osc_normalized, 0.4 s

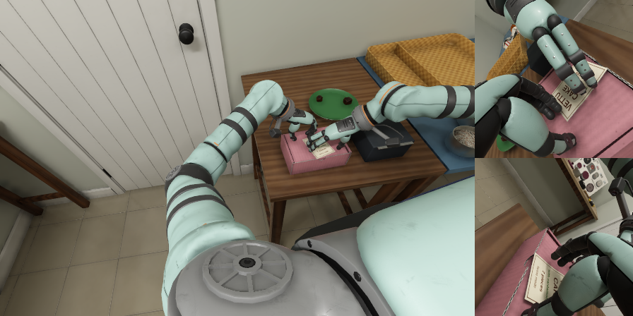R 390 -94 78, 20 8 -98, 23 96 13, 70, tips 13 -2 105, 18 81 105, 4 81 105. L 454 -52 77, 2 -8 -100, 12 99 -8, 30, tips 13 -18 104, 17 -61 105, 4 -60 105. Base. Camera 50 226 614, 59 -11 -80, -30 -95 -9

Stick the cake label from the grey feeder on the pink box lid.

[0.008, 0.031, 0.001, 0.000, 0.000, 0.000, -0.73, 0.000, 0.000, 0.000, 0.000, 0.000, 0.000, 0.000, 0.000, 0.000, 0.000, 0.000, 0.000, 0.000, 0.000, 0.000, 0.19, -0.001, 0.008, 0.003, 0.000, 0.000, 0.000, 0.000, 0.000, 0.000, 0.000, 0.000, 0.000]
